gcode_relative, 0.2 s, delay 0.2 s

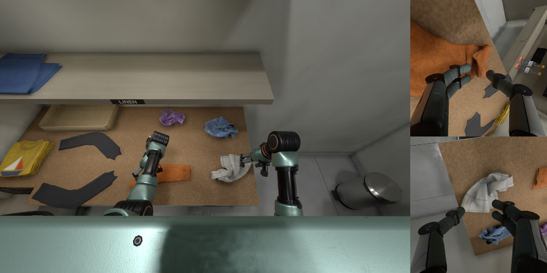R 381 -201 972, 8 17 -98, 9 98 18, 49, tips 0 -34 146, 12 32 146, -12 32 146. L 353 313 861, -48 48 -74, -52 52 68, 26, tips 0 22 145, 12 -21 147, -12 -21 147. Base. Head 0 58. Camera 122 0 1618, 53 0 -85, 0 -100 0

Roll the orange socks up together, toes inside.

T1 G91 G1 X-0.4 Y0.2 Z0.2
T2 G91 G1 X-2.8 Y3.3 Z4.4 A-4.8 B-5.4 C0.2 S26.3
